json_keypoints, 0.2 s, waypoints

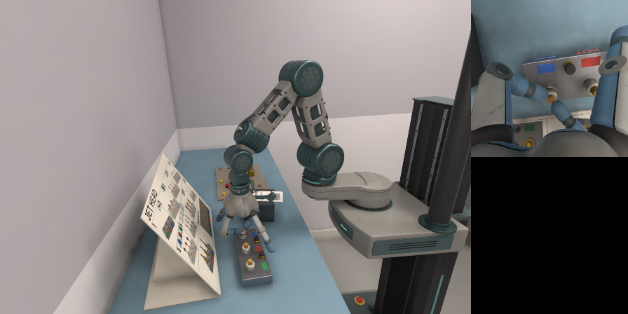R 496 71 38, 0 0 -100, 75 66 0, 13, tips 0 -16 128, 119 0 143, 0 16 128, -115 0 145. Base. Camera 521 764 568, -2 -94 -35, -100 5 -6
{"arm": {"points": [495.8, 71.2, 158.5, 483.5, 60.3, 38.5, 508.4, 82.1, 38.5], "thumb": [0.0, -15.7, 127.6], "index": [118.6, 0.0, 143.0], "middle": [0.0, 16.5, 127.8], "ring": [-115.3, 0.0, 145.3]}, "base": [0.0, 0.0, 0.000]}

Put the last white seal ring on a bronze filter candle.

{"arm": {"points": [495.7, 71.3, 154.4, 484.9, 61.6, 34.4, 507.1, 81.0, 34.4], "thumb": [0.0, -13.9, 125.8], "index": [119.2, 0.0, 143.2], "middle": [0.0, 14.3, 125.6], "ring": [-115.3, 0.0, 145.2]}}
